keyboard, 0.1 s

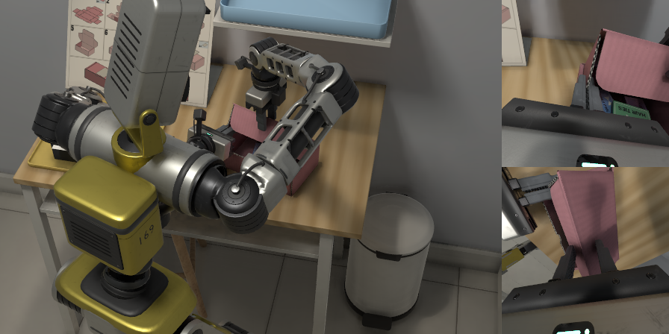R 26 1296 1457, 2 100 4, 55 -4 84, 35. L -62 1361 1501, 52 27 81, 84 1 -54, 2. Base. Camera 1457, -1 71 71, 100 1 0

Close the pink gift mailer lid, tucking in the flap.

R> d1 f1 w1 i3 l2 x10 L> x2
